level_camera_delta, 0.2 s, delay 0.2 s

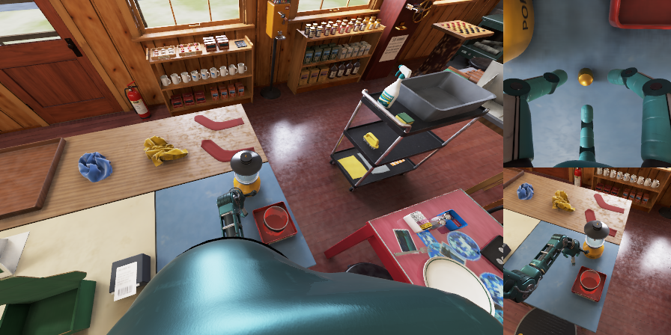R -75 862 359, 0 100 0, -20 0 -98, 60, tips 0 -38 152, 34 20 152, -33 19 152. Camera 1710, 0 81 58, 100 0 0

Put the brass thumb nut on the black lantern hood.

R501526503500500500465t500517500i484490500m516491500
